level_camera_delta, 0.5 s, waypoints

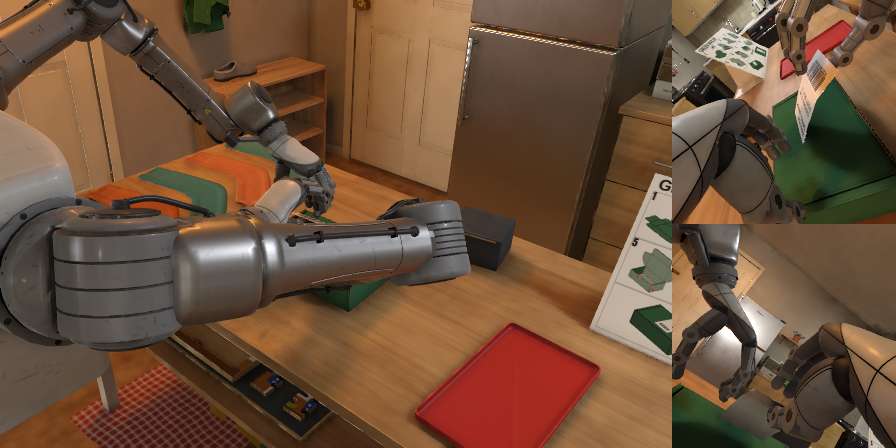R -38 535 961, 48 64 60, 41 -77 49, 18, tips 16 32 134, 25 66 135, 6 66 135, -11 67 131. L -52 588 1080, 10 99 -4, -89 10 45, 57, tips 13 -14 134, 25 -87 136, 6 -87 135, -11 -87 132. Base. Camera 700, 1 50 86, 100 -3 0

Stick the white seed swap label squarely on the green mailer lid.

R534482544503500498501t500500500i500500500m500500500r500499500 L472494523509506520499t501499500i500500500m500500500r500500500 B500500500
